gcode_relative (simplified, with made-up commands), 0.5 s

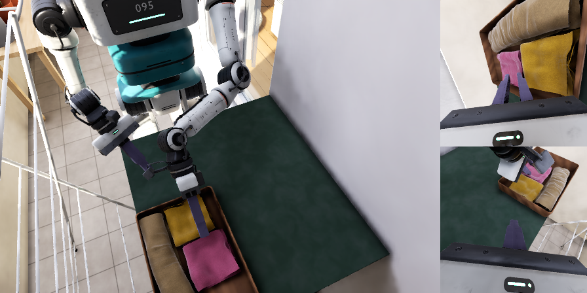R 413 -142 70, 54 35 -77, 49 -87 -5, 0. L 655 -51 58, 74 -1 -67, -67 0 -74, 21. Base. Camera 897 -74 784, -54 19 -82, 38 92 -3

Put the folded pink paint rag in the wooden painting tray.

T2 G91 G1 X-10.2 Y1.7 Z29.5 A0.1 B1.8 C0.4 S28.8
